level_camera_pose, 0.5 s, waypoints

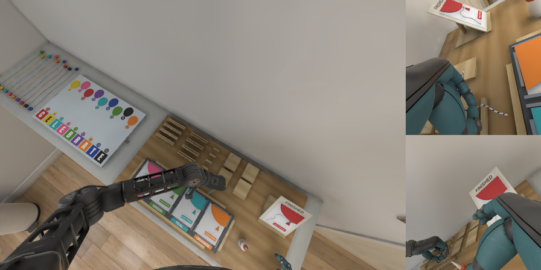R 242 730 -250, -73 13 67, 67 1 74, 96, tips 16 -12 123, 24 106 124, 6 106 126, -10 40 66. L 63 828 53, 3 100 0, -98 3 17, 0, tips 17 -39 106, 19 -51 108, 7 -44 67, -10 -42 60. Base. Head 3 69. Camera 875, 0 93 36, 100 0 0
R561682187427513567567501574096t500500500i500500500m500500500r500500500 L516707263503600500402503517000t500500500i500500500m500500500r500500500 B500500500 E500500

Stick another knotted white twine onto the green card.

R561682188 L466706260503600500402503518000t500498499i500502499m500500499 E499500
